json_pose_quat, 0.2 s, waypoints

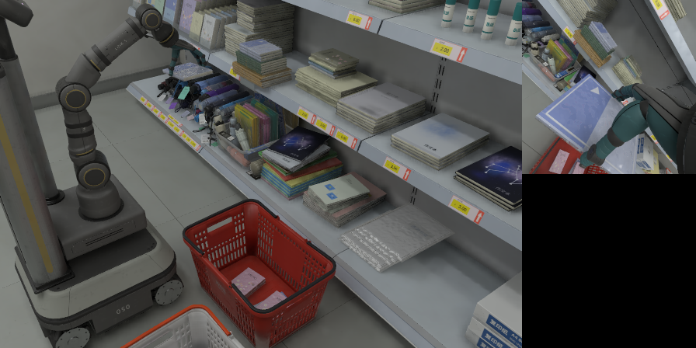R 414 -36 794, 1 -6 -100, 100 -1 1, 81, tips 12 -19 99, 18 94 102, 4 94 102. Base. Camera -263 -1357 1378, 49 67 -56, 81 -59 0
{"arm": {"position": [0.414, -0.036, 0.794], "rotation": [0.027, 0.710, 0.703, -0.017], "gripper": 0.081, "thumb": [0.012, -0.019, 0.099], "index": [0.018, 0.094, 0.102], "middle": [0.004, 0.094, 0.102]}, "base": [0.000, 0.000, 0.000]}

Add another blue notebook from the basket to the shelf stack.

{"arm": {"thumb": [0.012, 0.004, 0.105], "index": [0.017, 0.078, 0.106], "middle": [0.004, 0.085, 0.104]}, "base": [0.004, 0.056, -0.007]}
